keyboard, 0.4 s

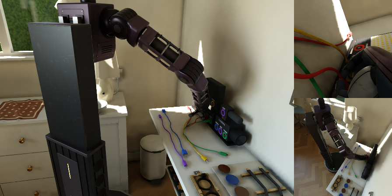R 326 554 1016, 45 88 14, -19 -6 98, 0, tips 16 31 90, 16 46 92, 6 37 54, -8 36 48, -18 35 44. Base. Camera 592, 0 39 92, 100 -1 0

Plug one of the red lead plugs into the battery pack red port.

> a11 r16 s4 z4 thumb -1 -10 2 index -2 13 3 middle 0 0 5 ring 0 -2 7 little 0 -1 3
